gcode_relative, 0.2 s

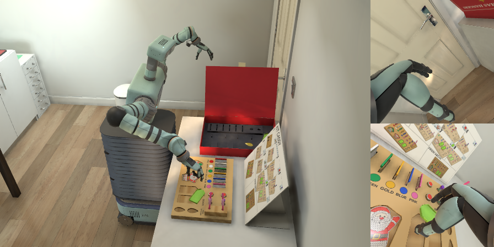R 405 -522 91, 0 -1 -100, 91 -41 1, 38, tips 13 4 105, 12 74 106, 5 37 62. L 360 441 243, 0 -1 -100, -100 0 0, 81, tips 13 11 103, 18 -89 104, 4 -89 105. Base. Camera 565 -1681 1266, -13 80 -59, 99 14 -4

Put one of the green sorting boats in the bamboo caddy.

T1 G91 G1 X0.1 Y-1.2 Z-1.0 A-0.1 B0.0 C0.0 S39.0
T2 G91 G1 X0.2 Y-1.6 Z0.6 A-0.2 B0.0 C0.0 S80.6
M100 (base) -0.6 6.7 0.0
